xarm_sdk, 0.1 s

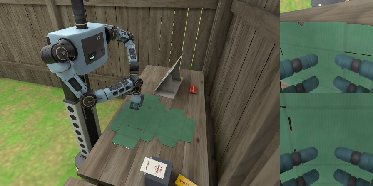R 358 45 96, 0 0 -100, -1 100 0, 20, tips 19 -18 109, 19 18 109, -19 18 109, -19 -18 109. L 254 189 99, 8 -37 -93, 4 93 -37, 20, tips 19 18 109, 19 -18 109, -19 -18 109, -19 18 109. Base. Camera 715 -742 808, -32 76 -56, 92 39 -1
right.set_servo_cartesian([357.6, 45.1, 95.7, 179.8, 0.2, -179.2])
right.set_gripper_position(151)
right.move_thumb(18.6, -18.1, 108.9)
right.move_index(18.6, 17.9, 109.1)
right.move_middle(-18.6, 17.9, 109.1)
right.move_ring(-18.6, -17.9, 109.1)
left.set_servo_cartesian([254.2, 189.1, 99.2, -158.5, 5.1, 179.5])
left.set_gripper_position(149)
left.move_thumb(18.6, 17.8, 108.8)
left.move_index(18.6, -18.0, 108.9)
left.move_middle(-18.6, -18.0, 108.9)
left.move_ring(-18.6, 18.0, 109.1)
base.move(0.0, 0.0, 0.0)

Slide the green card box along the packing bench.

right.set_servo_cartesian([357.8, 45.3, 95.5, 179.8, 0.1, -179.2])
right.move_thumb(18.6, -18.3, 109.0)
right.move_index(18.6, 18.4, 109.2)
right.move_middle(-18.6, 18.4, 109.2)
right.move_ring(-18.6, -18.4, 109.2)
left.set_servo_cartesian([235.8, 181.5, 96.7, -157.8, 0.0, 180.5])
left.set_gripper_position(147)
left.move_thumb(18.6, 17.9, 108.9)
left.move_index(18.6, -18.3, 109.0)
left.move_middle(-18.6, -18.3, 109.0)
left.move_ring(-18.6, 18.1, 109.2)
